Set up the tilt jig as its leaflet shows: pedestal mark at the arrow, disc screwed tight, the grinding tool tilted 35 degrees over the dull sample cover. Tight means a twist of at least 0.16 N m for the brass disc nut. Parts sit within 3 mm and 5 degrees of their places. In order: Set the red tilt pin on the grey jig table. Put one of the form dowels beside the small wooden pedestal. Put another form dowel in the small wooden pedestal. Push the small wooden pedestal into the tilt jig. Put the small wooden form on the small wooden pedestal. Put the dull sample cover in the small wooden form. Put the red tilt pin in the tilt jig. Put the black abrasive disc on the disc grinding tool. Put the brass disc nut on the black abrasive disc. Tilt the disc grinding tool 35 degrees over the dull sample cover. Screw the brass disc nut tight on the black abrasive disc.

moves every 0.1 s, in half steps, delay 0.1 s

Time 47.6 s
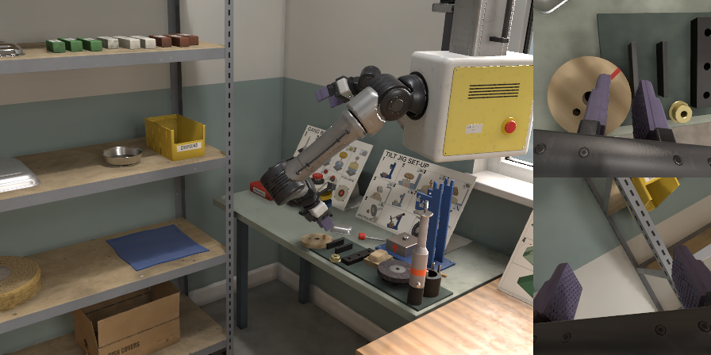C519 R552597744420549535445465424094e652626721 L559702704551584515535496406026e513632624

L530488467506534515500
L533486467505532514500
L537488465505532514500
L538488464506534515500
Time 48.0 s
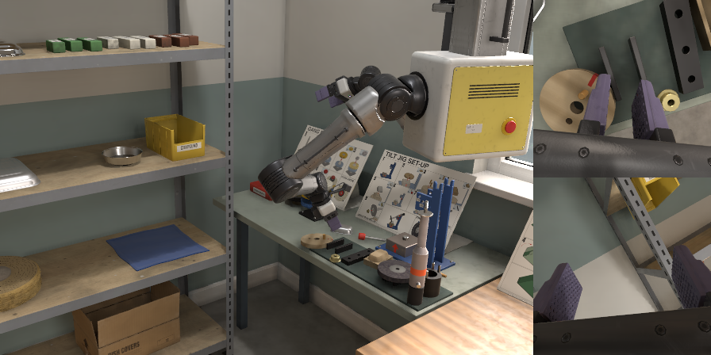C519 R552597744420549535445465424094e652626721 L566699697545589507511503401026e511631624

L543490460506534515500
L546492457505534514500
L551494453505532514500
L555494451505532516500e511512506
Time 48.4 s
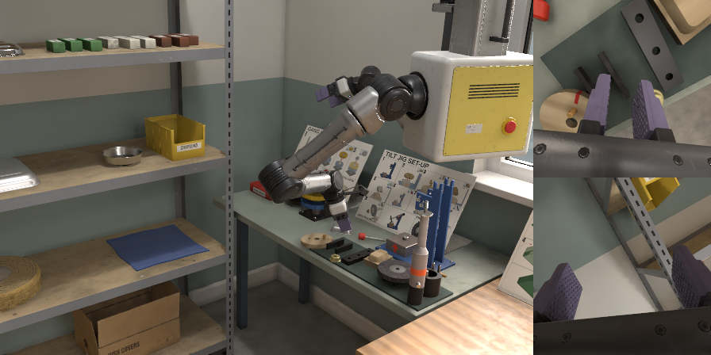C519 R552597744420549535445465424094e652626721 L575697689536593501486507401026e513632624

L558494447505534516500
L561494446506534515500
L568496441505534514500
L569498439505532514500
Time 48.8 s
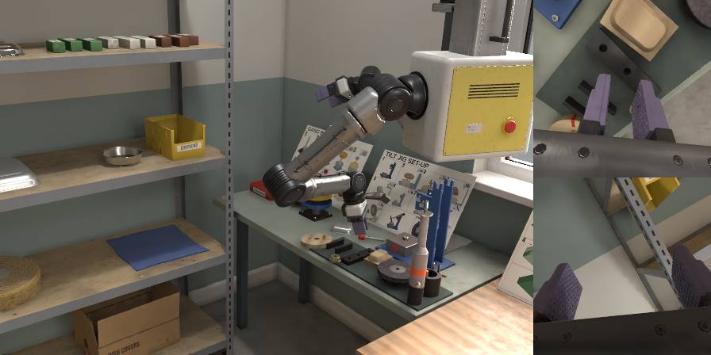C519 R552597744420549535445465424094e652626721 L587696678525597498462508408026e517637625

L571498441506532515500
L569498439506534515500
L569498439503534515500e549540512
L569498442503532515500e555540514
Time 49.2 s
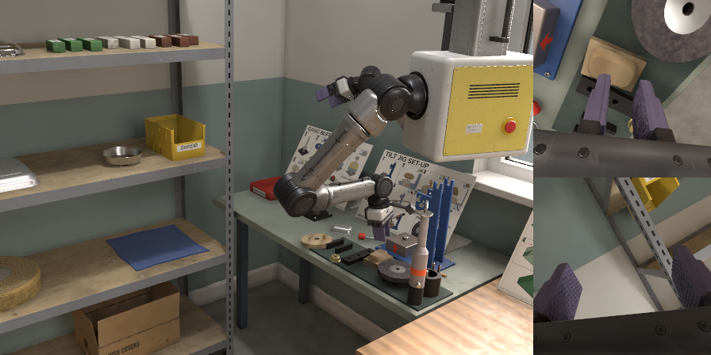C519 R552597744420549535445465424094e652626721 L602695665514599497440506420026e526645626

L568498444506532515500e559540512
L564498446506530512500
L548498456504524511500
L533498470501516508500
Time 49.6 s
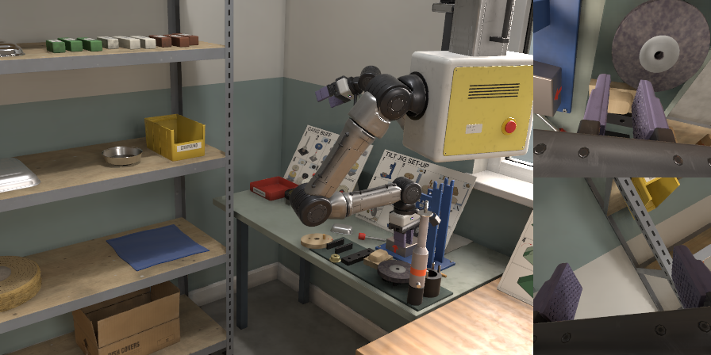C519 R552597744420549535445465424094e652626721 L616695653503600500423502436026e538653627

L518500486
L505500496500502500500
hold
L497500500500500500500
